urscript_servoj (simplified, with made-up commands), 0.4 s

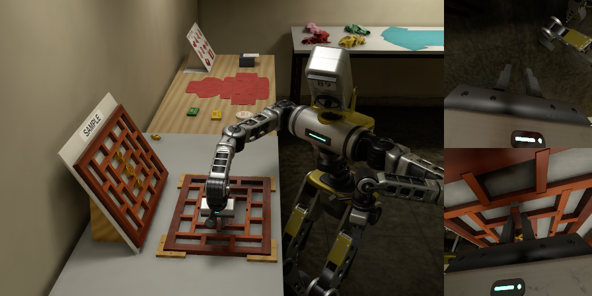R joints 91 -2 -99 40 -84 105 -4, 524 -68 46, -24 -24 -94, 71 -70 0, 15. L joints 80 88 -71 135 97 -97 -19, 289 321 97, 0 0 -100, -92 -40 0, 29. Torso joints 352. Base. Camera 1312 917 1028, -56 -68 -48, -77 64 -2
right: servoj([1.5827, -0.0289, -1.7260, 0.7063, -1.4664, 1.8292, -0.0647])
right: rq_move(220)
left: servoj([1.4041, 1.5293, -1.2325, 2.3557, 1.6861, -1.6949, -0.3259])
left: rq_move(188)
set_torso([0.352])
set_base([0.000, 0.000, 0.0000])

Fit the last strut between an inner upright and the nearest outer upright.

right: servoj([1.5514, -0.0318, -1.7369, 0.7015, -1.4787, 1.7992, -0.0649])
right: rq_move(255)
set_base([0.000, 0.000, -0.0002])
